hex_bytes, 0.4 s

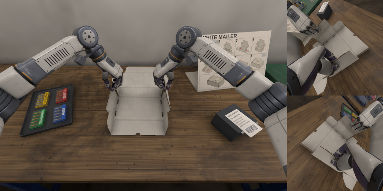R 95 406 454, 21 98 0, -98 21 -5, 0, tips 16 38 124, 21 51 125, 3 51 125, -13 50 122, -28 50 109. L -142 407 456, -21 98 0, -98 -21 7, 0, tips 16 -39 124, 21 -52 125, 5 -51 124, -13 -50 123, -27 -51 109. Base. Head 0 45. Camera 546, 0 71 71, 100 0 0

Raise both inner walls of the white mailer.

81A5C09445C57C880CFFF800800800800800800800800800800800800800800800818A4693EA357CC7FAFFD800800800800800800800800800800800800800800800800800800800800
